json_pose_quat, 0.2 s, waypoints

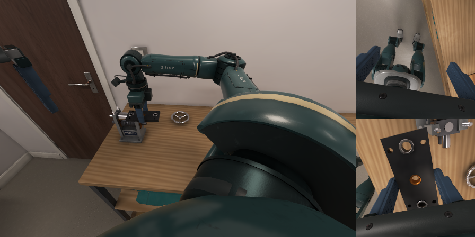R 446 -335 216, 0 0 -100, 56 -83 0, 58. L 351 -32 445, 0 0 -100, 0 -100 0, 110. Base. Head -54 41. Camera 79 -69 572, 44 -61 -66, -81 -58 0
{"right": {"position": [0.446, -0.335, 0.216], "rotation": [0.002, -0.957, -0.291, 0.000], "gripper": 0.058}, "left": {"position": [0.351, -0.032, 0.445], "rotation": [0.000, -1.000, 0.000, -0.001], "gripper": 0.110}, "base": [0.000, 0.000, 0.000], "head": [-0.947, 0.722]}

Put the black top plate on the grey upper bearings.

{"right": {"position": [0.498, -0.297, 0.221], "rotation": [0.002, -0.959, -0.283, 0.000], "gripper": 0.042}, "left": {"position": [0.351, -0.032, 0.444], "rotation": [0.000, -1.000, 0.000, 0.000]}}
